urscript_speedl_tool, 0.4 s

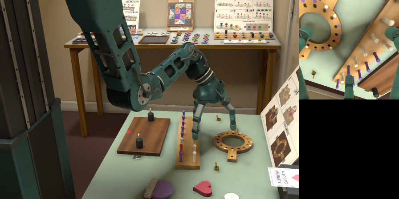R 163 520 971, -1 100 0, -99 -1 14, 137, tips 0 -77 153, 66 38 152, -67 38 152. Base. Camera 595, -2 40 92, 100 5 0

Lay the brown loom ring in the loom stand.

speedl(in_tool([-0.034, -0.153, 0.015, 0.00, 0.00, 0.18]), a=5)
rq_move(20)
set_thumb([0.000, 0.002, 0.000])
set_index([0.000, 0.000, 0.000])
set_middle([0.000, 0.000, 0.000])
set_base([0.000, 0.000, 0.000])
